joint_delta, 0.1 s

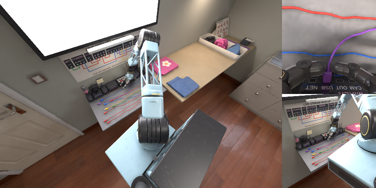R joints 47 64 19 88 -23 31 -101, 682 -379 31, 6 8 -100, 12 99 8, 12, tips 0 -19 157, 30 124 158, 0 17 160, -30 124 157. Torso joints 632. Base. Camera -9 150 994, 41 -42 -81, -72 -69 0

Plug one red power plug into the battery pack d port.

R501498500503500500500501t500500500i500501499m500501500r500500500 B500500500
